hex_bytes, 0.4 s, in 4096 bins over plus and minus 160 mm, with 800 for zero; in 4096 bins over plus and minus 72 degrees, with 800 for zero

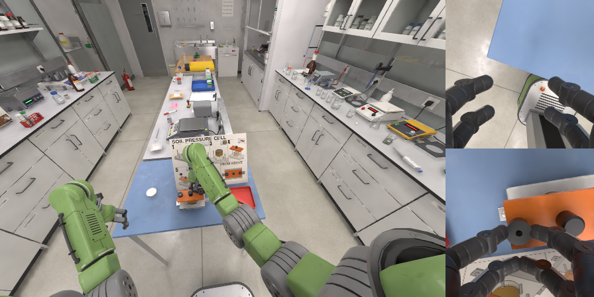R -111 672 421, 0 100 0, -100 0 0, 19, tips 19 -18 146, 18 17 146, -18 4 142, -18 -5 142. L -448 659 230, 0 100 0, 90 0 44, 56, tips 18 37 147, 18 -36 146, -18 -36 146, -18 36 146. Base. Camera 767, 0 68 73, 100 0 0

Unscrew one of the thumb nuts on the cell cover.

80A83C7F9804804669DBD8096488F0800A449908009B794580064394B8057FE8038008008008CB800800800800800800800800800800800800800800800
